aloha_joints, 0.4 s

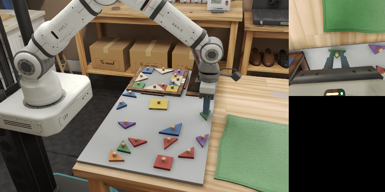R joints -8 46 82 0 53 6, 683 85 942, 0 0 -100, 3 -100 0, 22. Torso joints 538. Base. Camera 752 -755 1504, -29 80 -52, 95 31 -5
[-0.136, 0.795, 1.431, 0.000, 0.916, 0.111, 0.20, 0.538, 0.000, 0.000, 0.000]

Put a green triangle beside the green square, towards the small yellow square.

[-0.136, 0.803, 1.433, 0.000, 0.906, 0.106, 0.20, 0.538, 0.000, 0.000, 0.000]
